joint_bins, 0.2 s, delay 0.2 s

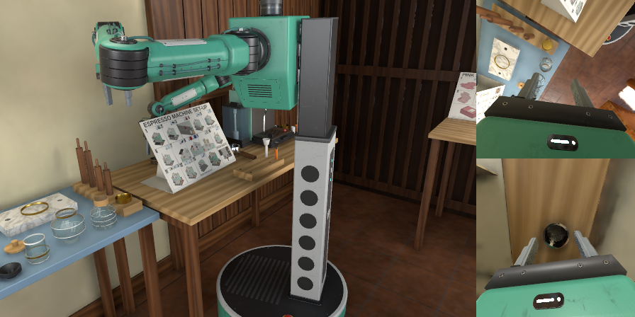R joints 64 22 -91 74 -103 63 142, 631 -58 47, 0 22 -98, 100 0 0, 73. L joints 92 74 -82 124 96 -98 -39, 454 361 388, 1 0 -100, -100 -1 -1, 64. Torso joints 715. Base. Camera -339 1318 628, 35 -87 -35, -93 -37 -2

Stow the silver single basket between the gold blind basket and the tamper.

126 126 128 124 128 126 126 170 128 128 128 128 128 128 128 149 128 128 128 128
